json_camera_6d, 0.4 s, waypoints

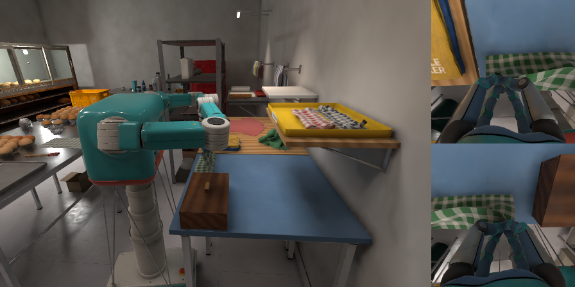R -43 25 1060, 2 93 37, -77 25 -58, 0, tips 0 -4 119, 5 0 123, 0 9 123, -8 0 124. L -23 -26 1225, 1 93 38, 63 29 -72, 1, tips 0 7 123, 9 0 123, 0 -7 123, -11 0 123. Base. Camera 567, -2 -93 -38
{"right": {"position": [-0.043, 0.025, 1.060], "rotation": [0.632, 0.275, -0.724, -0.775, 0.248, -0.582], "gripper": 0.000, "thumb": [0.000, -0.004, 0.119], "index": [0.005, 0.000, 0.123], "middle": [0.000, 0.009, 0.123], "ring": [-0.008, 0.000, 0.124]}, "left": {"position": [-0.023, -0.026, 1.225], "rotation": [0.778, -0.243, 0.579, 0.628, 0.286, -0.724], "gripper": 0.001, "thumb": [0.000, 0.007, 0.123], "index": [0.009, 0.000, 0.123], "middle": [0.000, -0.007, 0.123], "ring": [-0.011, 0.000, 0.123]}, "base": [0.000, 0.000, 0.000]}

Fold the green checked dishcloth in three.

{"right": {"position": [-0.055, 0.038, 1.067], "rotation": [0.632, 0.275, -0.724, -0.775, 0.248, -0.582], "gripper": 0.000, "thumb": [0.000, 0.017, 0.102], "index": [-0.032, 0.000, 0.084], "middle": [0.000, -0.032, 0.082], "ring": [0.033, 0.000, 0.081]}, "left": {"position": [-0.039, -0.014, 1.233], "rotation": [0.778, -0.243, 0.579, 0.628, 0.286, -0.724], "gripper": 0.000, "thumb": [0.000, -0.022, 0.098], "index": [-0.031, 0.000, 0.083], "middle": [0.000, 0.032, 0.083], "ring": [0.030, 0.000, 0.084]}, "base": [0.000, 0.000, 0.000]}
